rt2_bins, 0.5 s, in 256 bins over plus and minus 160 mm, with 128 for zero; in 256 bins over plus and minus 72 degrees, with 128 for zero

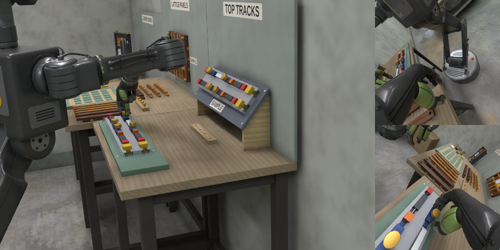R 478 10 65, 0 -1 -100, 48 88 -1, 30, tips 15 24 124, 24 70 126, 6 69 125, -10 40 65, -22 39 58. L 403 321 65, 0 0 -100, 66 75 0, 30, tips 15 -24 124, 24 -69 125, 6 -70 125, -10 -40 66, -21 -39 60. Base. Camera -781 -1276 516, 75 59 -28, 60 -80 -6

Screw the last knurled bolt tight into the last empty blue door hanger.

0 129 129 128 128 128 198 202 128 131 128 128 123 128 128 124 128 128 128 128 128 128 128 128 128 128 128 128 128 174 128 128 128 128 128 128 128 128 128 128 128 128 128 128 128 128 128 128
